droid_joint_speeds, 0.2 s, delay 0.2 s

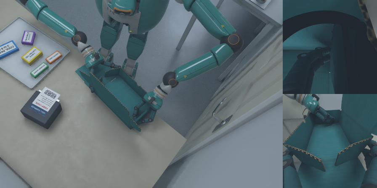R joints 59 45 -73 112 5 -21 146, 454 75 891, 45 83 -34, 88 -47 3, 126, tips 0 -91 135, 12 90 136, -12 85 140. L joints 65 78 -76 108 32 -26 -32, 572 273 881, 72 -29 -63, 41 91 5, 4, tips 0 17 144, 12 -4 143, -12 -3 146. Torso joints 473. Base. Camera 992 248 1963, -45 0 -89, -34 93 17

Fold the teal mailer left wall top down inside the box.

[0.00, 0.00, 0.00, 0.01, 0.00, 0.00, 0.00, 0.00, 0.000, 0.000, 0.000, 0.000, 0.000, 0.000, 0.000, 0.000, 0.000, 0.00, 0.00, 0.00, 0.00, -0.01, 0.00, 0.01, 1.00, 0.000, 0.000, 0.000, 0.000, 0.000, 0.000, 0.000, 0.000, 0.000, -0.001, 0.000, 0.000, 0.00]
